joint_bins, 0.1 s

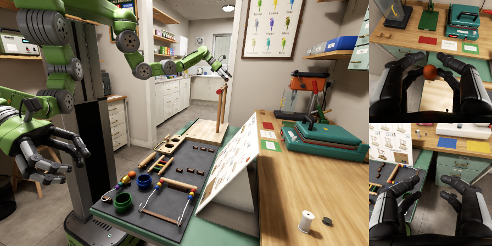R joints 54 -32 67 76 87 -109 61, 471 -398 246, 77 28 -58, 34 -94 0, 39, tips 18 -28 147, 18 27 146, -18 28 146, -18 -27 146. L joints 58 25 61 31 60 -94 79, 547 696 383, 73 19 -65, 25 -97 0, 22, tips 19 19 147, 18 -19 147, -18 -20 147, -18 20 147. Torso joints 731. Base. Camera 833 -573 462, -42 85 -33, 89 45 3

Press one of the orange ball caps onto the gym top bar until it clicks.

128 128 128 128 128 128 128 79 128 128 128 128 128 128 128 128 128 128 128 128 128 127 127 128 129 129 127 45 128 128 128 128 128 128 128 128 128 128 128 128 128 128 128 128
